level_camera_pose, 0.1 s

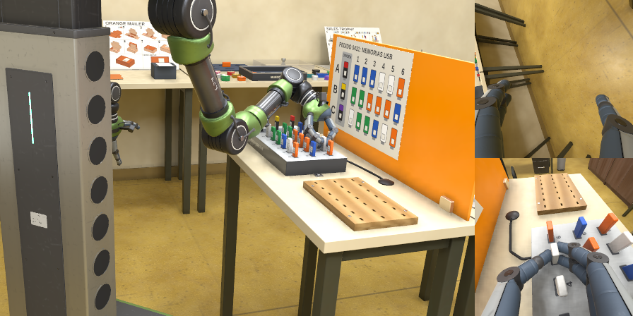R 277 433 1503, 12 63 -76, -98 -6 -21, 3, tips 0 -9 144, 12 11 146, -12 11 146. L -371 563 1813, 27 69 67, -26 72 -64, 126, tips 0 75 145, 12 -74 147, -12 -74 147. Base. Camera 1263, 2 31 95, 100 -5 0
R569608626512563424402494479003t500500500i500500500m500500500 L407641703527569567474572436126t500500500i500500500m500500500 B500500500

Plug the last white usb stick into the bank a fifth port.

R569608626512563424402494479000t500512495i500490496m500490496
